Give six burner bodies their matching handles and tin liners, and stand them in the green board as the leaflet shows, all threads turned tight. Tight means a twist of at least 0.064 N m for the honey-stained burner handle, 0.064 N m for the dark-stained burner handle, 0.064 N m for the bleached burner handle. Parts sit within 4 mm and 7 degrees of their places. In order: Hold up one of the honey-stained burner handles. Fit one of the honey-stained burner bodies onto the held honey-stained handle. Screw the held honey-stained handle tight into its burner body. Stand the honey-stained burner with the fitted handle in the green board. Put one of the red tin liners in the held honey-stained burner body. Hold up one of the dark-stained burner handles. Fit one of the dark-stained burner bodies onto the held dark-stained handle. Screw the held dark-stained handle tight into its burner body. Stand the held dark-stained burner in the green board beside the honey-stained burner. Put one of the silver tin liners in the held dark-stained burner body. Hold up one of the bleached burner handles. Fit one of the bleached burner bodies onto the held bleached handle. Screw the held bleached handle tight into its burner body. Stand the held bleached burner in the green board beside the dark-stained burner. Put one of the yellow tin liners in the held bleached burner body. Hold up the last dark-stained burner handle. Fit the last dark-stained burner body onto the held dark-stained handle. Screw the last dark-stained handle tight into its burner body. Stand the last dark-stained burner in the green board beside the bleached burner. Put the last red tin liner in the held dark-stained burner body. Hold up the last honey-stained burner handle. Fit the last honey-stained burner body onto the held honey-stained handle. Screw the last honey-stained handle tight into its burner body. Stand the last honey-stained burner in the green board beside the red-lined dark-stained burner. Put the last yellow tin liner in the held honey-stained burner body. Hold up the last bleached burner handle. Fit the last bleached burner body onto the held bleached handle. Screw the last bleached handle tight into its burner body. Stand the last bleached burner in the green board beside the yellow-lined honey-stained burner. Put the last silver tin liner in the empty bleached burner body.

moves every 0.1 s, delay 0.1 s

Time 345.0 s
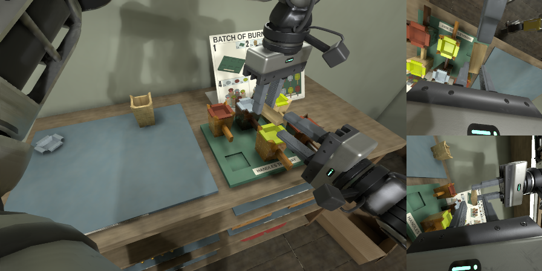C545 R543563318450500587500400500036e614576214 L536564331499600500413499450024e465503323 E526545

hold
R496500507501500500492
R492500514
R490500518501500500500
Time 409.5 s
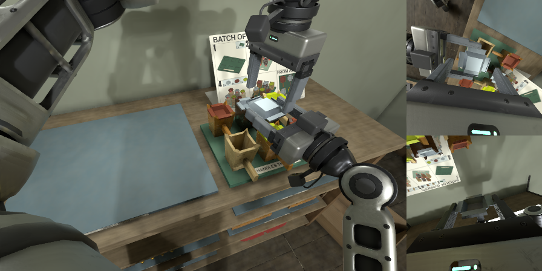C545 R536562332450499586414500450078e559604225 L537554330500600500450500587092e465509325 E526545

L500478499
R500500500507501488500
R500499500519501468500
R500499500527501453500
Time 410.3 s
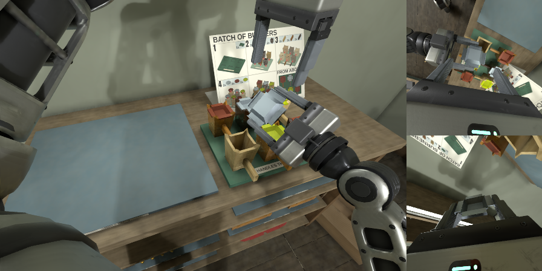C545 R536562332450499587447580471078e579600224 L537542330500600500450500587092e467504323 E526545

R500500499530500448500
R500500500530500448500
R500500500530501448500
R500500500530501448500
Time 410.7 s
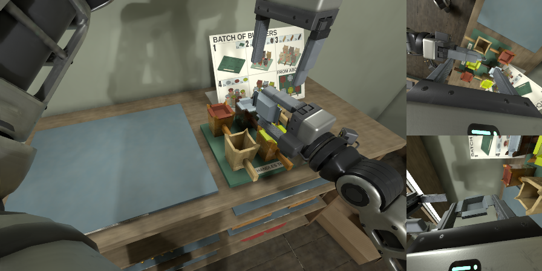C545 R536562332450498587530594519078e597590226 L537542330500600500450500587092e467504323 E526545

R500500500530501448500
R501500500530501448500e524475507
R500500500529501448500
R500500500523500459500
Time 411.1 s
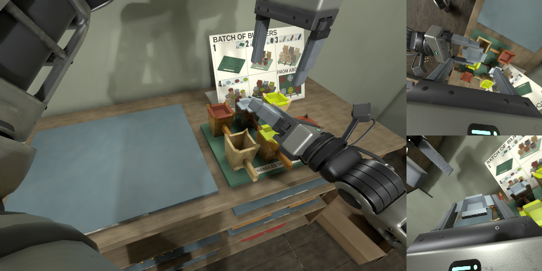C545 R536562332450498587582530548078e607580229 L537542330500600500450500587092e467504323 E526545

R500500500511500480500
hold
hold
L502521499502499501500
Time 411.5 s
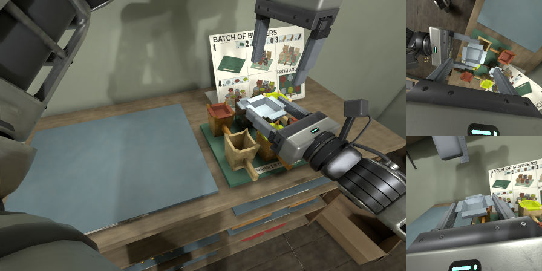C545 R536562332450499587587499550078e609577230 L537542330500600500450500587092e467504323 E526545

L503541499503499502500
L502546500e498515506
L500539500
L499528500
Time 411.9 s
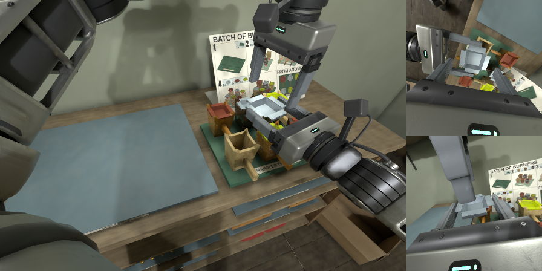C545 R536562332450499587587500550078e609578229 L537555330498600503449497586092e467508324 E526545

L500518500
L500508500
hold
L500500500
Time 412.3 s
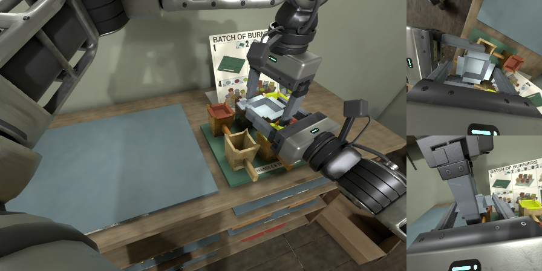C545 R536562332450499587587500550078e609578229 L537564330498600503449497586092e466512326 E526545

L500500500500500500481
hold
hold
hold
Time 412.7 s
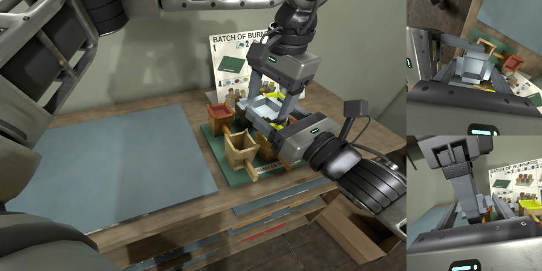C545 R536562331450499587587500550078e609578229 L537564330498600503449497586077e466512326 E526545

hold
hold
R500500500500500500518
hold
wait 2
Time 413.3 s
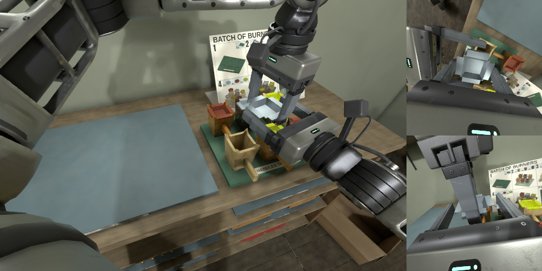C545 R536562331450499587587500550096e609578229 L537564330498600503449497586077e466512326 E526545

R503500494
R510500482
R517501471
R520501466
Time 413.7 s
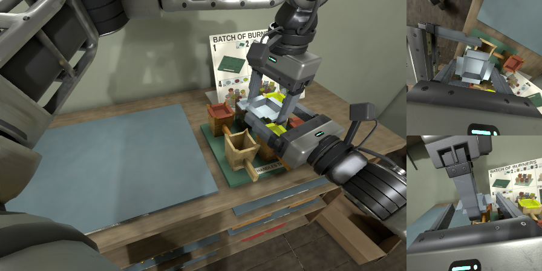C545 R538562328450499587587500550096e611577226 L537564330499600502449497586077e466512326 E526545

R525499470 L499505502500510500500
R532496479 L496514506500528500500
R538495485 L493522509500543501500
R540494487 L493525510500550501500
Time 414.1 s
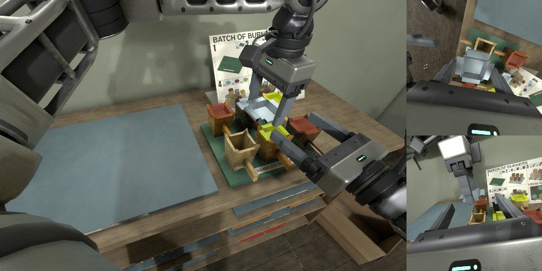C545 R549562316450499587587500550096e618571210 L537567331499600503466497594077e465514327 E526545

R540494487 L494525509499553501500
R540494487 L494524508499554501500
R531496490 L494524508499555501500
R515498496 L493525508499555501500
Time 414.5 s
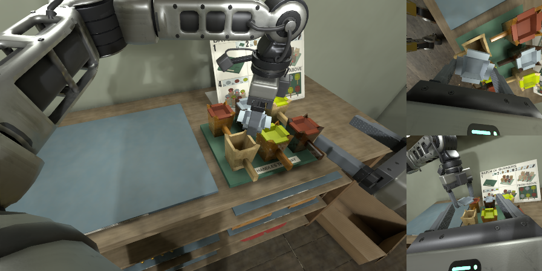C545 R566559310450499587587500550096e624557197 L534577335499600502541498591077e462522328 E526545

R503500500 L494527508498549501500e497514502
R500500501 L495530506498539501500e498512501
L497524503499526500500
L498512501500512500500
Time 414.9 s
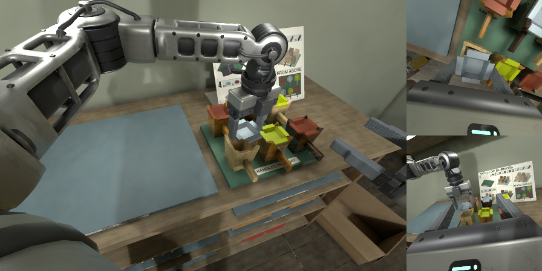C545 R570559309450499587587500550096e625555195 L531590338499600500590501543077e461529329 E526545

hold
hold
hold
L500506500501500499500
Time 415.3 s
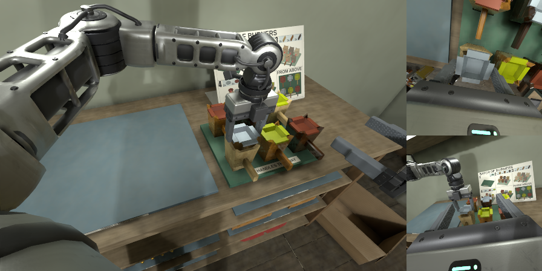C545 R570559309450499587587500550096e625554195 L531592338499600500594501533077e460529329 E526545

L499512500501500498500
L499514499
L499512500
L500510500501500500500
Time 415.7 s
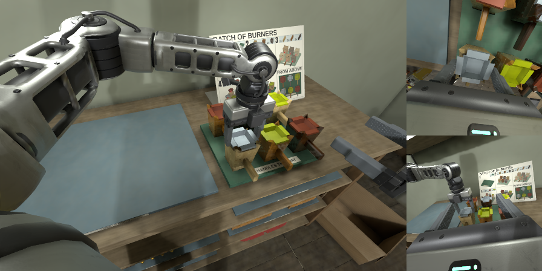C545 R570559309450499587587500550096e625554195 L530597338501600501594499533077e459532329 E526545

L500507500
L500504499
hold
hold
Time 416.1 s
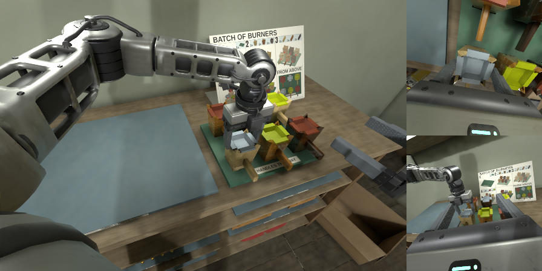C545 R570559309450499587587500550096e625554195 L530599338501600502594499533077e459533329 E526545

L500499500
L500497500
L500496499502500501500
L500498498504500501500
L500500498504500501500
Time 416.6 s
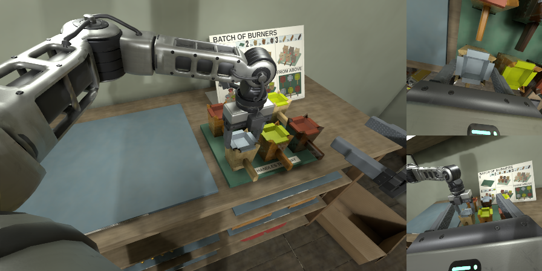C545 R570559309450499587587500550096e625554195 L530598338500600503594499533077e459532329 E526545

L500501500
L500503500
L500504500
L500503500
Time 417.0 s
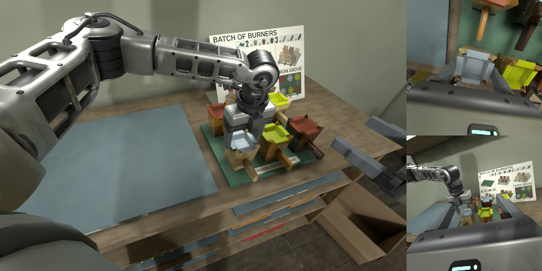C545 R570559309450499587587500550096e625554195 L530599337499600506594498533077e460532329 E526545

hold
hold
L500500500500500500513
hold
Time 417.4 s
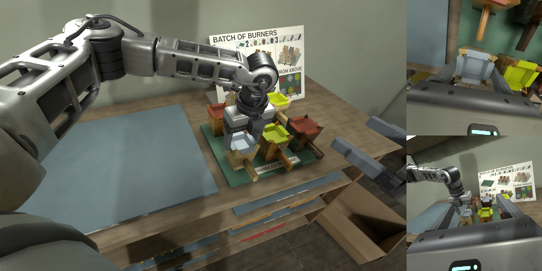C545 R570559309450499587587500550096e625554195 L530599337499600506594498533077e460532329 E526545

hold
hold
L500498500
L500486500
L500470500
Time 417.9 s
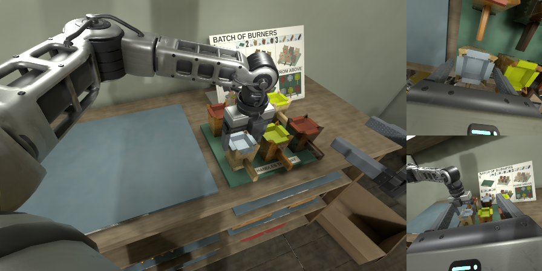C545 R570559309450499587587500550096e625554195 L530599337499600506594499533090e460531329 E526545

L498457500
L493451498
L479454493
L464461488
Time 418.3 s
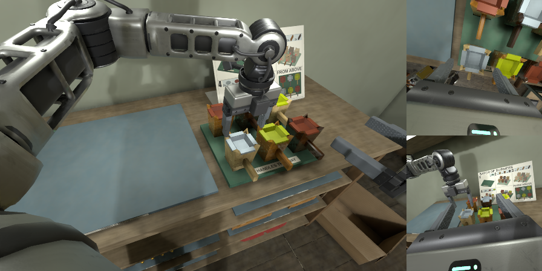C545 R570559309450499587587500550096e625554195 L529583337500600507594498533090e457525329 E526545

L452474484
L448484482
L451490483
L459492486
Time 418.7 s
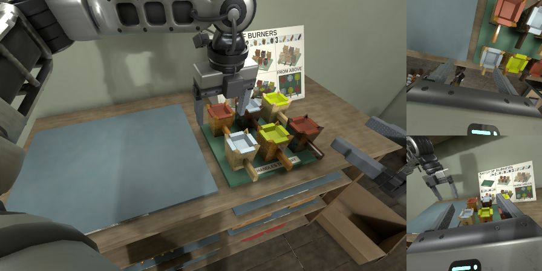C545 R570559309450499587587500550096e625554195 L508570330500600507594498533090e434520325 E526545

L475496491499500501500e477496491
Le492498497
hold
hold
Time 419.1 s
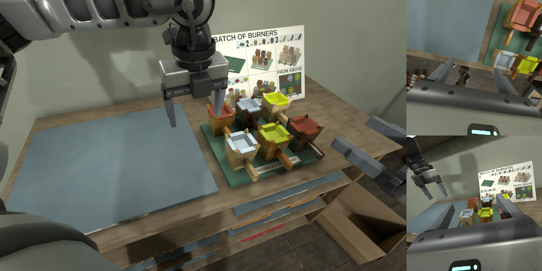C545 R570559309450499587587500550096e625554195 L500568327500600507594498533090e428519323 E526545

hold
hold
hold
hold
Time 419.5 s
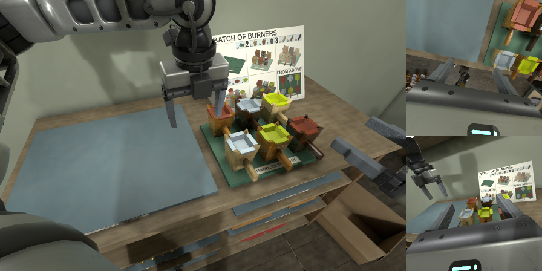C545 R570559309450499587587500550096e625554195 L500568327499600506594499533090e428520323 E526545

hold
hold
hold
hold
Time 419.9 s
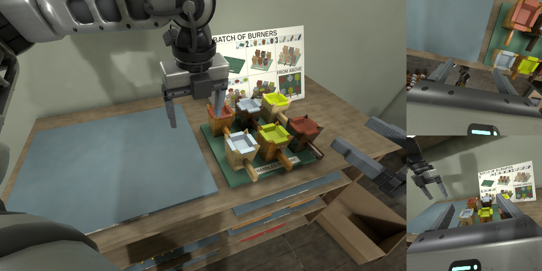C545 R570559309450499587587500550096e625554195 L500568327499600506594499533090e428520323 E526545

done
